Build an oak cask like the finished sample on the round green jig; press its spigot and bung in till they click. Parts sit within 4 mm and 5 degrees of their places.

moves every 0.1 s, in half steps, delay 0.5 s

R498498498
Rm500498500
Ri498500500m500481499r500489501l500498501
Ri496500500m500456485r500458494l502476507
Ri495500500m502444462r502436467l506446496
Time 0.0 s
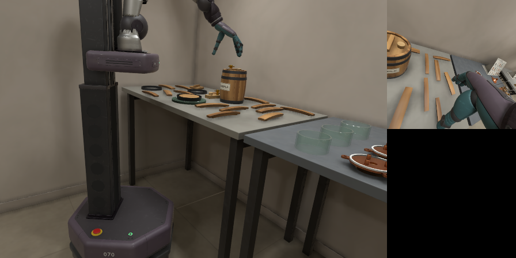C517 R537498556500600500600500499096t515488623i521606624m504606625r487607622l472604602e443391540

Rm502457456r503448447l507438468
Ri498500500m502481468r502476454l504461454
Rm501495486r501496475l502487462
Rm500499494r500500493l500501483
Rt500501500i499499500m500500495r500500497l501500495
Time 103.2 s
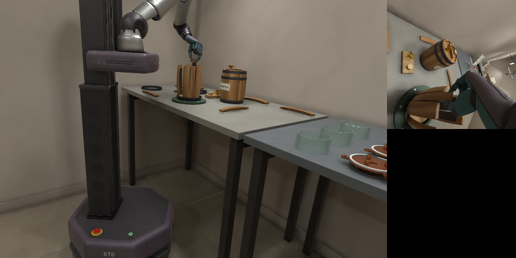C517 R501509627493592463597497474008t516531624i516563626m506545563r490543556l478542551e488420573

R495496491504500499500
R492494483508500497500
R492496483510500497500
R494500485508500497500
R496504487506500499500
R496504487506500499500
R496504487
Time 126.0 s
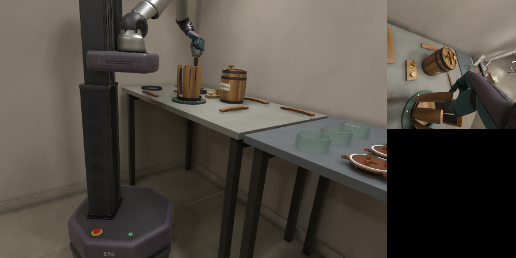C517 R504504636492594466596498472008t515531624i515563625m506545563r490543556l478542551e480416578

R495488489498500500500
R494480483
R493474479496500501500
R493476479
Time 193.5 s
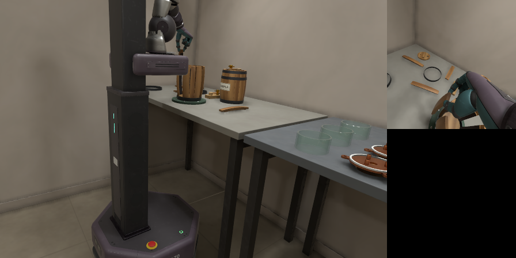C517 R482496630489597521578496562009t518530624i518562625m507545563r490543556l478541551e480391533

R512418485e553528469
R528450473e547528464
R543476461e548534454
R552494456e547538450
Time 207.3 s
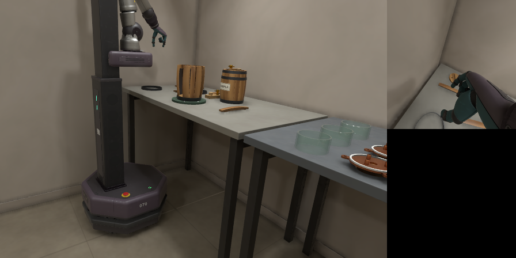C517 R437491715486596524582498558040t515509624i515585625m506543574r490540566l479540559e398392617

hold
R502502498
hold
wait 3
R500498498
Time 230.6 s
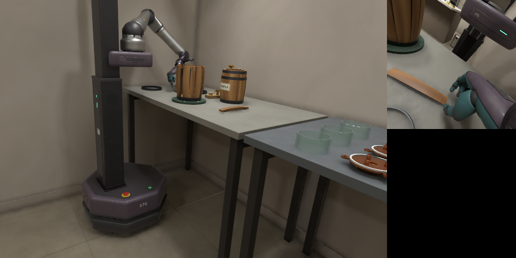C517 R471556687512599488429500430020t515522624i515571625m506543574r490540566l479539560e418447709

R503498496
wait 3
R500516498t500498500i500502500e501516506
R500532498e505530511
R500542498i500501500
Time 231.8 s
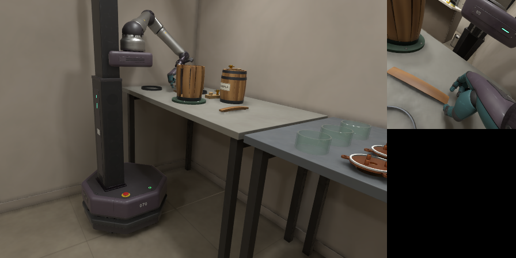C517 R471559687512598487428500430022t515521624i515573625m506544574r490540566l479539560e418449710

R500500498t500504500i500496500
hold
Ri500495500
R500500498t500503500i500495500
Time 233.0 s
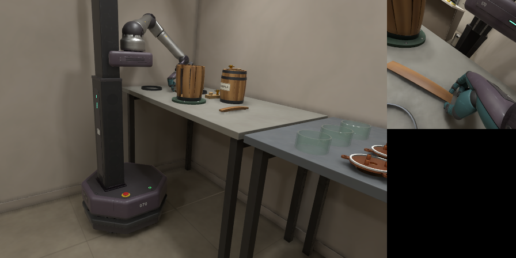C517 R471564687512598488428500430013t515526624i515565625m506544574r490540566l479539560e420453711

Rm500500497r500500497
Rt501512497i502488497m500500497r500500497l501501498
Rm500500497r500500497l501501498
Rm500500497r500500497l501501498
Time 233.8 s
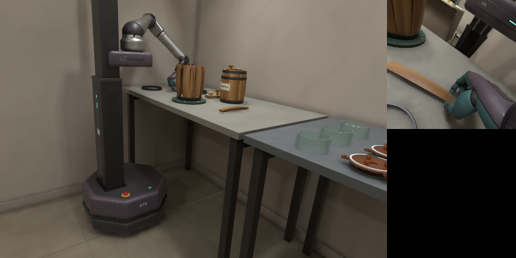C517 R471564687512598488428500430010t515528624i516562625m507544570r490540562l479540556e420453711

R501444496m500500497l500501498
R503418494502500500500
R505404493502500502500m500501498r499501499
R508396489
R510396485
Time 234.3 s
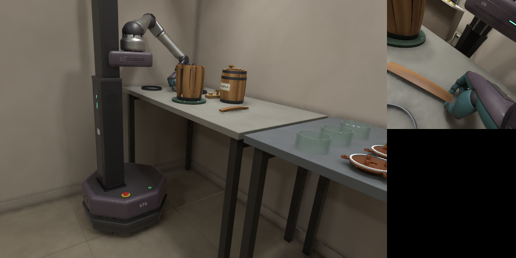C517 R471564687512598488428500430010t515528624i516561625m507544566r491540559l479540554e420453711

R515396482502500502500t501512497r500502499l500501499
R521398477
R528404469e500452470
R533412464e504460472
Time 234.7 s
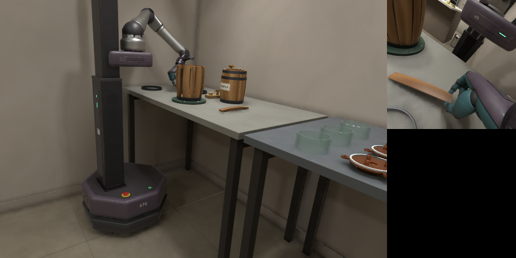C517 R472551687512599488429500430010t515528624i516561625m507544563r490541557l479541552e418444708

R528416467500500502500e504462472
R521418475e502462472
R512424485e493466473
R505436493e489472476
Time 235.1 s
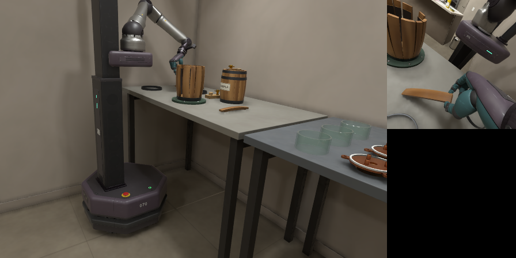C517 R474533684510599490429500430010t515528624i516561625m507545563r490543556l478542551e416431702

R501458496500500500500e492482485
Re495492495
hold
hold
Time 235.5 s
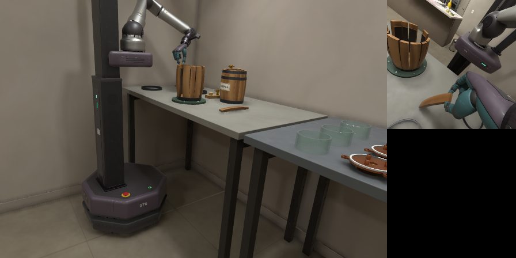C517 R480517679509599490429500430010t515528624i516561625m507545563r490543556l478542551e416424696

hold
hold
hold
hold
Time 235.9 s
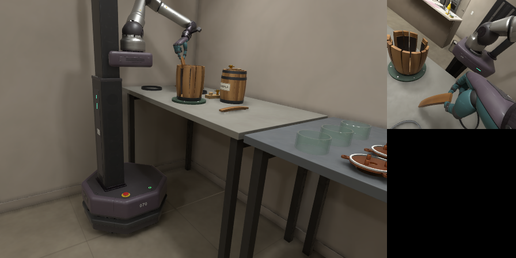C517 R480508678509599490429500430010t515528624i516561625m507545563r490543556l478542551e415420693

hold
R493500473502512502500t503518495i503484494
R487498444503524504500t503520494i503481493
R478498406507540507500t503521493i503480492
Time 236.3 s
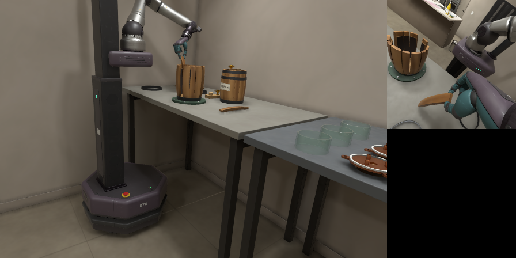C517 R480508678509599490429500430010t515528624i516561625m507545563r490543556l478542551e415420693

R469498381511552509500
R462498362513560510500t502518495i503483494
R459498351515564508500t502511498i502489497
R457498349515566508500t502513497i502487496
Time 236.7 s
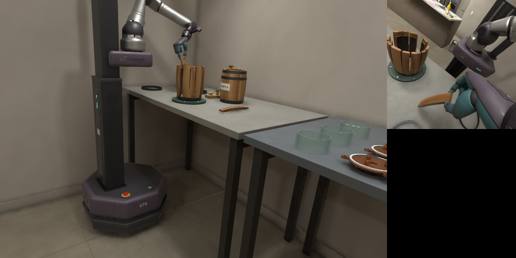C517 R480509677509599490427499431010t515529624i516561625m507545563r490543556l478542551e415420693

R457500349515568506500t502516496i502484495
R459500349516566504500t502518494i503482493
R464500348516566502500t502520493i504480492
R473498349516564500500t502521493i504479492
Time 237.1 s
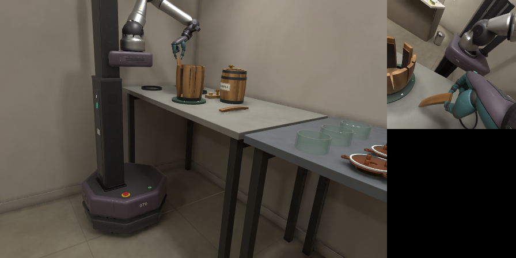C517 R475508658501600494411499455009t515529624i515561625m507545563r490543556l478542551e422415687

R485500353516562500500
R500500361514560498500
R513500371512558498500
R532500391511554495500
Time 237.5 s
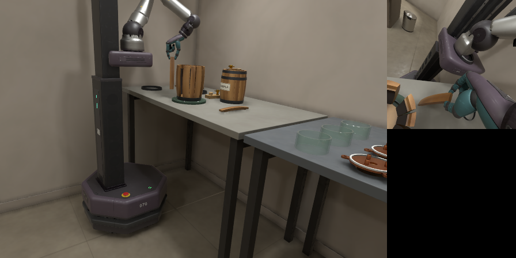C517 R467508632497600505400498495009t516529624i515561626m507545563r490543556l478542551e437410678

R548500413511550495500
R559504449509540495500
R563508480507530495500
R556510507503518496500
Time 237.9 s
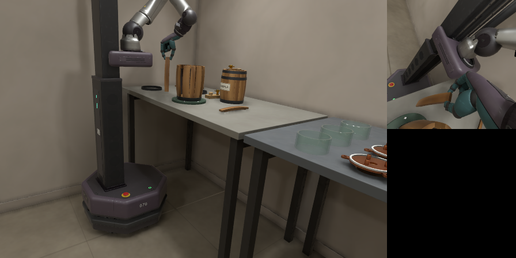C517 R464508606502599516406496534009t515529624i518561626m507545563r490543556l478542551e460412660

R544510522t504521493
R529510526500504498500t504518494i500482493
R517508522t504512497i499488496
R508504513t503509498i499491497
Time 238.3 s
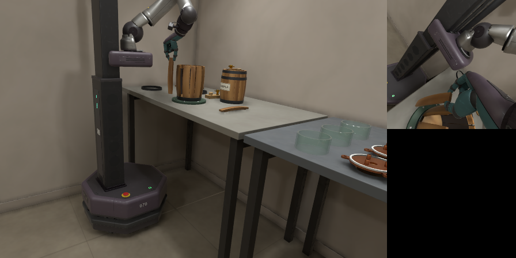C517 R472509590510597521421495561009t515529624i518561626m507545563r490543556l478542551e476419641

Rt501509498
hold
Rt499510497
hold
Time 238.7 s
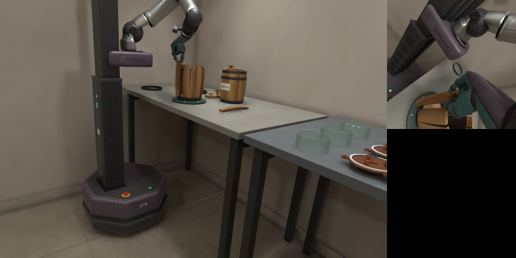C517 R481511592513597521426495567009t516529624i518561626m507545563r490543556l478542551e478422640

hold
hold
hold
R496498501
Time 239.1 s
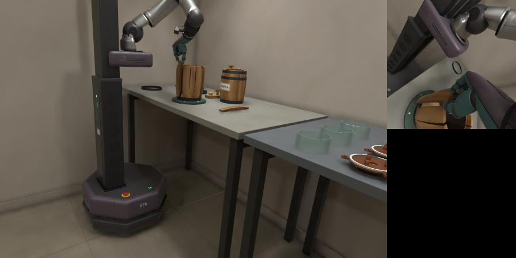C517 R482511594513597521427495568010t518528624i515561625m507545563r490543556l478542551e478422641

hold
hold
Rt499509498
hold
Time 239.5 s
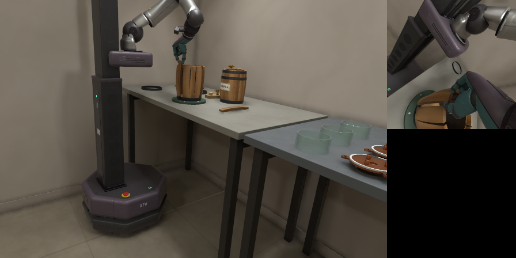C517 R482511594513597522427495568010t517529624i515562625m507545563r490543556l478542551e478422641

hold
R498498500499488496500
R502496502497478494500
R507494509497480496500
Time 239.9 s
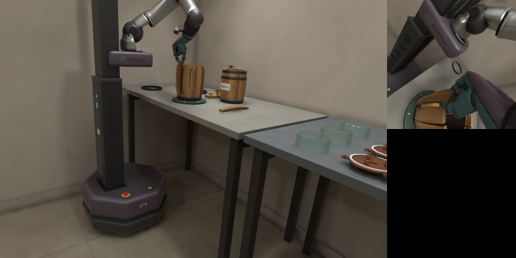C517 R482511594513597522427495568010t517529624i515562625m507545563r490543556l478542551e478422642

R512496518496490499500
R514502520496496503500
R516506520495498505500
R512506516495500505500
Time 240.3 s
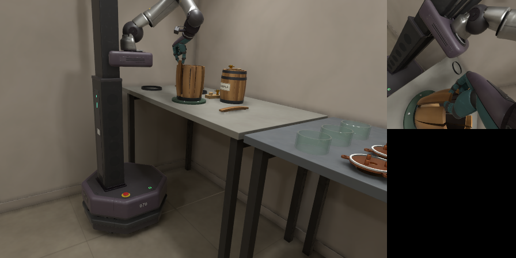C517 R482511594514597522425496566010t516528624i515561625m507545563r490543556l478542551e478422642

R510506513496500503500
R505504507
R502506502
R500510500t499510497
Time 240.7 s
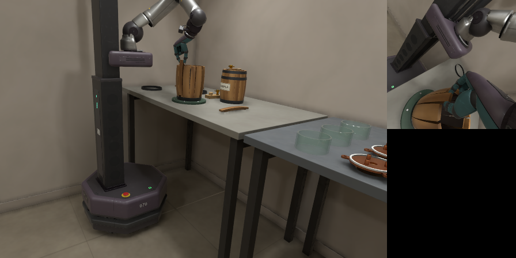C517 R484511597513597520420498559010t516528624i515561625m507545563r490543556l478542551e476421646

R498516500
hold
Rt500510498i502489497
R498504500t501512497i502487496
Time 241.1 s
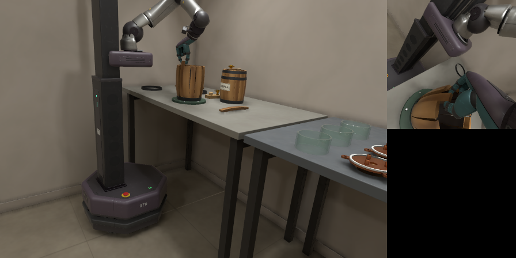C517 R486512599510598518420497559010t516528624i515561625m507545563r490543556l478542551e476422648

Rt502514496i503485495
Rt502517495i503483494
R498504498500502500500t502519494i503480493
R500508498500510502500t502520494i503479492
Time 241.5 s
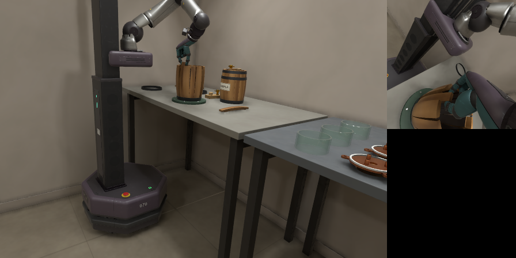C517 R487514599510598518420497559009t514529624i515562625m507545563r490543556l478542551e477423648

R500514498498516502500
R500522498498514502500t503520494
R498526498
R498520500i502488495
R498510500t502511496i502490496
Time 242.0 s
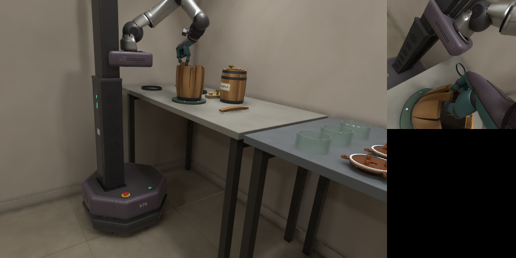C517 R487514599510598518420497560008t514530624i516561625m507545563r490543556l478542551e477423648

Rt500496503i499506504m499499512r500497510l501497509
Rt500497503i499505504
Rt500499502i499503502
Rt500503501i500497500m500500503
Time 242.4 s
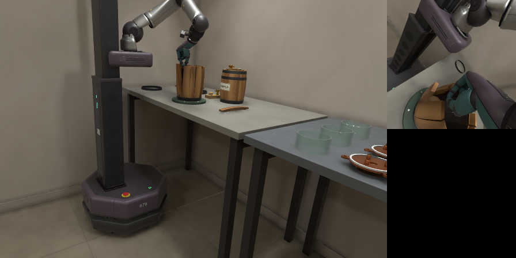C517 R487518599510598516424497565000t515540621i517550622m507545563r490543556l478542551e479425647

Rt500505500
Rt500505500
Rt501505498i501495498m500500499
Rt502513495i503486495m500500497r500501498l500500498
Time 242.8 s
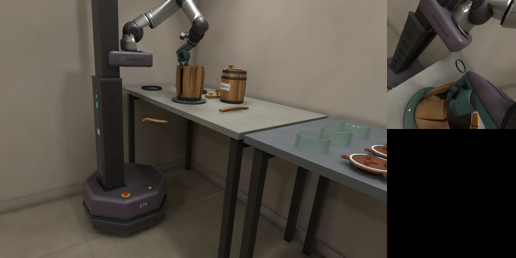C517 R487519599510598516425497566000t515537624i517554625m506543572r490540563l479539557e480426647

Rt501506498i501494498r500500497l501500497
Rt501504499i500496499m500500497r500500497
Rm500500497r500500497l500500497
Rm500500497
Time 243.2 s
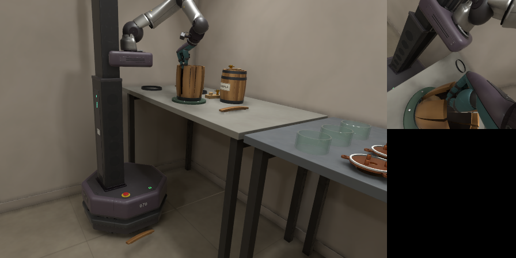C517 R487519599510598516425497566000t514540625i517552626m506543575r490540566l479539560e480426647

Rm500500497r500501498l500501498
Rl500501499
hold
hold
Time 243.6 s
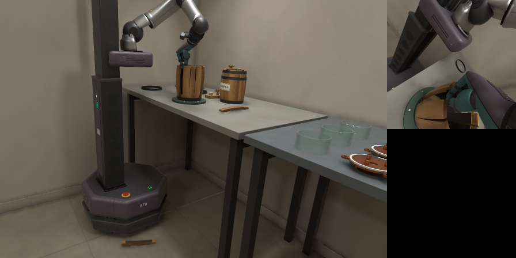C517 R487519599510598516425497566000t515540624i517551625m506544572r490540563l479539557e480426647

R498472500t500502499i500498499m500500501
R498442500t500494500i499506501m500500503r500500502l500500502
R498406500t500485500i498517501m500500505r500499504l500500503
R496388499t500482500i498520500m500500505r500499505
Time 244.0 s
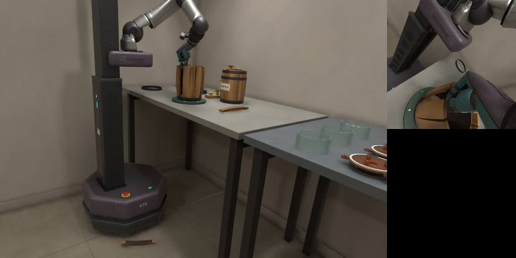C517 R487519599510598516425497566000t515540624i517551626m506544568r490541561l479540555e480426647

R496394499t500486500i499515499r500499503
R496416499m500500502r500500502l500500501
R498452498
hold
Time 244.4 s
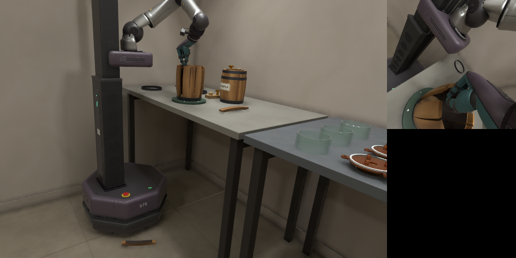C517 R487513599510598516425497566000t515538624i516554626m506543570r490541562l478540556e478424648

Rl501499502
R498498500t501501500
Rl500499501
Rt500501500 B499500500
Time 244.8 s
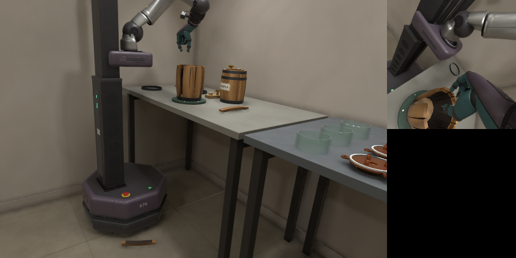C517 R487495599510598516425498566021t515522624i515571625m506543574r490540566l478540558e469415649

B491504500
B477510500
B464516500
B459518500
R496498499 B463517500
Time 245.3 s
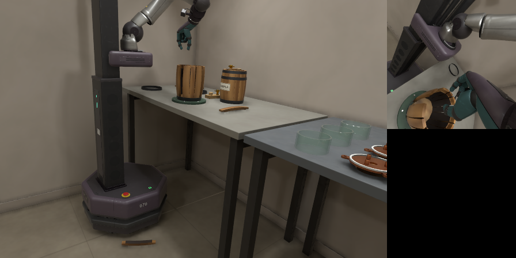C517 R487494599510598516425497566021t515522624i515572625m506544574r490540566l479539560e468414649

B474512500
B489504500
B493499500
B484499500
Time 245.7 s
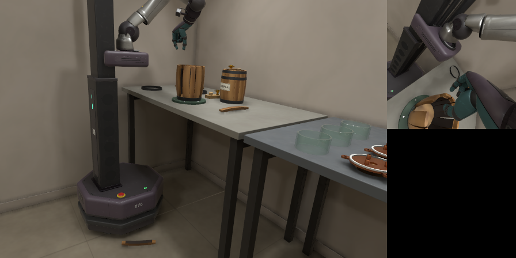C517 R478494597510598516425497566021t515522624i515572625m506544574r490540566l478539560e459414646

B469500500
B456500500
B446500500
B440500500
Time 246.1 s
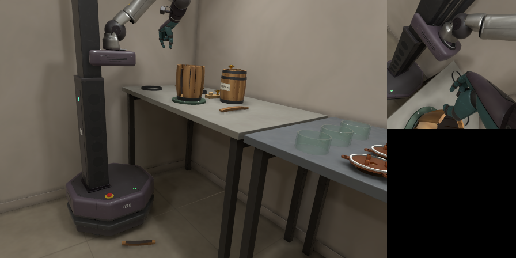C517 R463494594511598516425497566021t515522624i515572625m506544574r490540566l478539560e446414644

B437500500
B438500500
B440500500
B446500501
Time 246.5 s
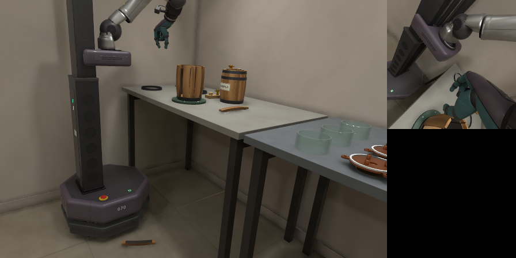C517 R456494587510598516425497566021t515522624i515572625m506544574r490540566l478539560e437414636

B453500501
B463500500
B474500500
B487500500
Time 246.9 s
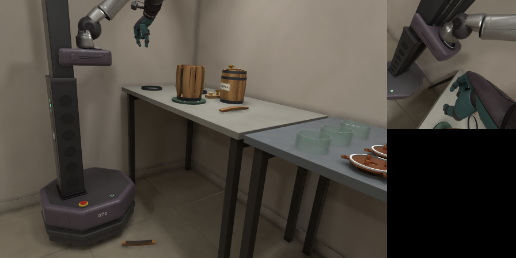C517 R434494570510598516425497566021t515522624i515572625m506544574r490540566l478539560e415414620

B495500496
B492500485
B482500471
B471500458
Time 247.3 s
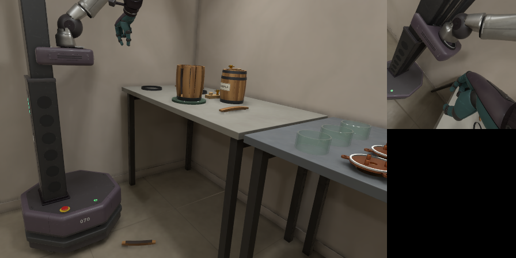C517 R416494558510598516424497565021t515522624i515572625m506544574r490540566l478539560e398414608

B463500447
B458500438
B455500431
B453501428
